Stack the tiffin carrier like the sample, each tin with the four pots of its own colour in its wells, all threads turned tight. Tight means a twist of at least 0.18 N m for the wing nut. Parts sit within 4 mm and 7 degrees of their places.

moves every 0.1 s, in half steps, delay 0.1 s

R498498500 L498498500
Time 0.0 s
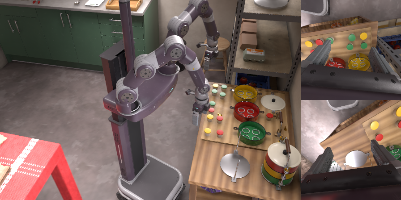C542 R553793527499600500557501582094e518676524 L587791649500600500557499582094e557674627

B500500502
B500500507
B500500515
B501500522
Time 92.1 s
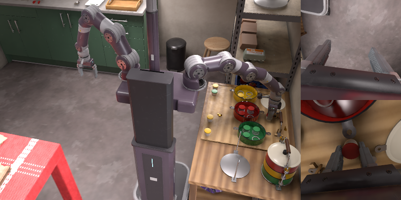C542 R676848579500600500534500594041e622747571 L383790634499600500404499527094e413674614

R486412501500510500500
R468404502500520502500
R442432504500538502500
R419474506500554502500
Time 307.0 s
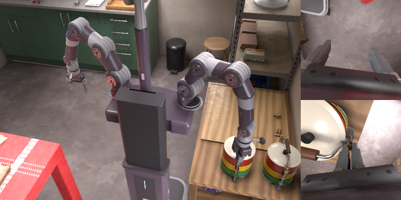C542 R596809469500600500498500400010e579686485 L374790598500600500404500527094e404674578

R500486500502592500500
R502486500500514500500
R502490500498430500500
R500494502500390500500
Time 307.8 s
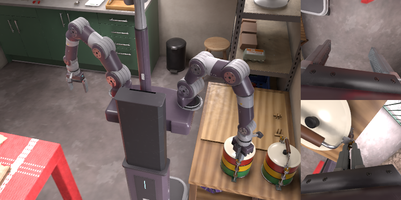C542 R596806469500600500568500426010e578683485 L374790598500600500404500527094e404674578

R502498502500380500500
R500500500500380500500
R500500500500380502500
R500500502498382502500
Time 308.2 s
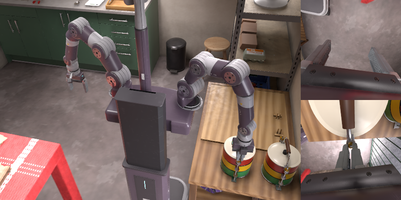C542 R596806469500600500600500497010e578683485 L374790598500600500404500527094e404674578

R502500502498382500500e496502506 Le498500500
R502498500500382500500
R500500500500382502500
R500506502500380502500
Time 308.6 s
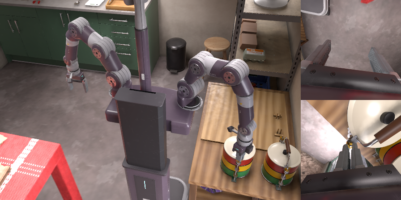C542 R596806469500600500556500583010e578684486 L374790598500600500404500527094e404674578

R500512502500390500500
R500508500500432500500
R500502500498476500500
hold
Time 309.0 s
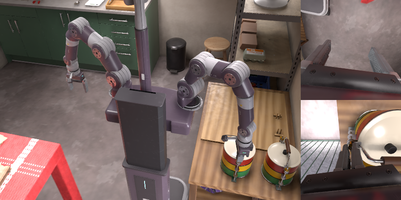C542 R596808469500600500506500600010e579685485 L374790598500600500404500527094e404674578

hold
R500504502500540500500
R502506502502582500500
R502504500502600500500
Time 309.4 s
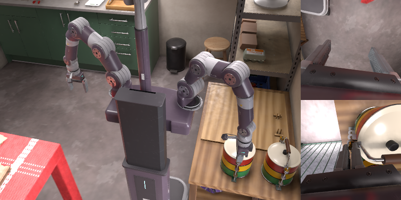C542 R596809469500600500526500596010e579685485 L374790598500600500404500527094e404674578

R500502500500604500500
R500500500500606500500
R500500500500608500500
R500500500500606498500
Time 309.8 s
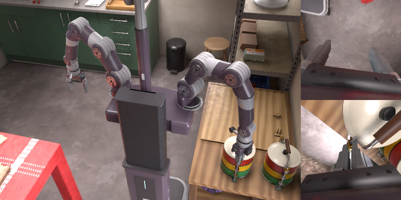C542 R596809469500600500587500550010e579686485 L374790598500600500404500527094e404674578

R500500500500606498500
R500498500500606500500
R500498500502606500500
R500500502502606500500
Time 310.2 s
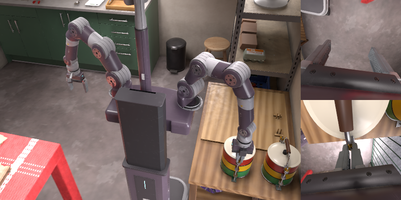C542 R596809469500600500593500463010e579686485 L374790598500600500404500527094e404674578

R500500502500608500500
R500500502500608500500
R502500502500606498500
R502500502500606500500
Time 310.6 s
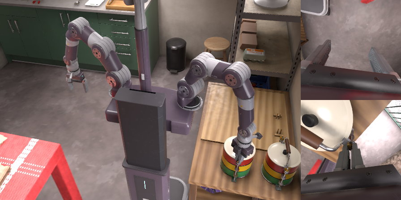C542 R596809469500600500547500412010e579686484 L374790598500600500404500527094e404674578

R500498500500608500500
R500492500500608500500
R502486500500592500500
R502486500500514500500
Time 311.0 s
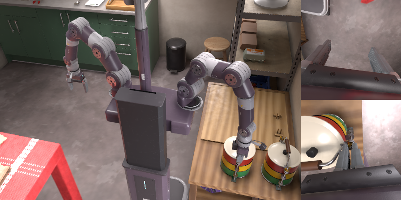C542 R596808469500600500470500405010e579685485 L374790598500600500404500527094e404674578

R500490500498430500500
R500494502498390500500
R500498502500380500500
R502500500500382502500
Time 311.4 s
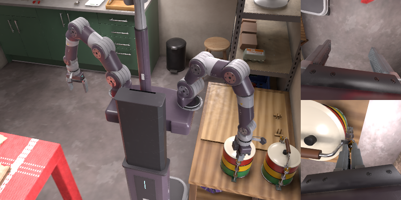C542 R596806469500600500519500402010e579684485 L374790598500600500404500527094e404674578

R502500500500382502500
R500498502500382500500
R500498502500380500500
R500500502500380500500
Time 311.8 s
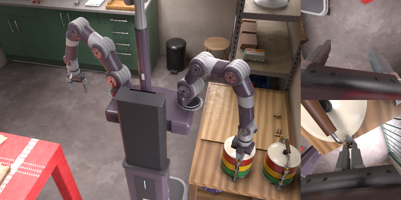C542 R596806469500600500593500463010e579683485 L374790598500600500404500527094e404674578

R500500500500380500500
R500500500498380500500
R502500500498380502500
R502500502498380502500
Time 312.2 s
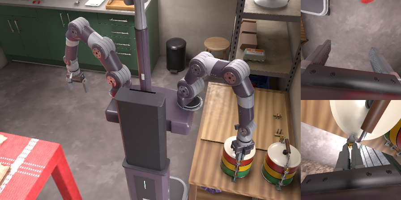C542 R596806469500600500587500550010e579684485 L374790598500600500404500527094e404674578

R500500502500380500500
R500506502500380500500
R500510500498390502500
R500508500498430502500
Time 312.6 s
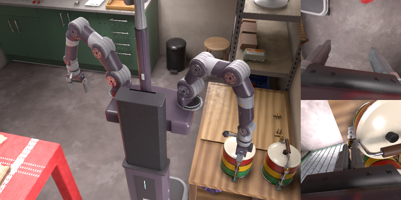C542 R596807469500600500527500596010e579684485 L374790598500600500404500527094e404674578

R502502500500476500500
hold
hold
R500504502500540500500e496506504 Le498500500
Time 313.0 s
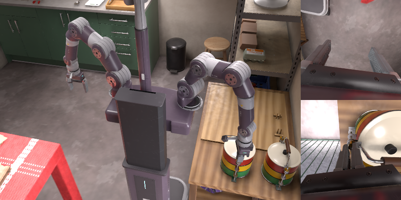C542 R596808469500600500507500600010e579685485 L374790598500600500404500527094e404674578

R500506502500580500500
R500504502500600500500
R500502502500606500500
R500500500500606498500
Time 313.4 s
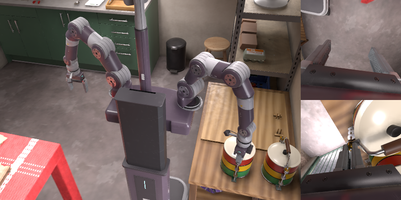C542 R596809469500600500569500573010e579686485 L374790598500600500404500527094e403674578

R502500500502606498500
R500500500502606500500
R500500500500606500500
R500500500500606500500
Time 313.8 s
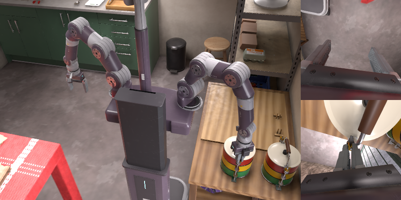C542 R596809469500600500600500502010e579686485 L374790598500600500404500527094e403674578

R500500500500606500500
R500498502500606498500
R500498502500606498500
R500500502500606500500
